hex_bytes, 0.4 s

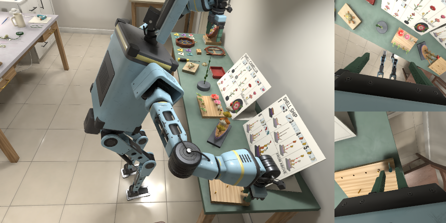R 409 826 420, 0 100 -1, -4 -1 -100, 28. L 300 447 1182, 0 100 0, 33 0 -94, 110. Base. Camera 890, 5 66 75, 100 -8 0

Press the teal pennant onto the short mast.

7F8804901800800800BF1800800800800800800000800800800
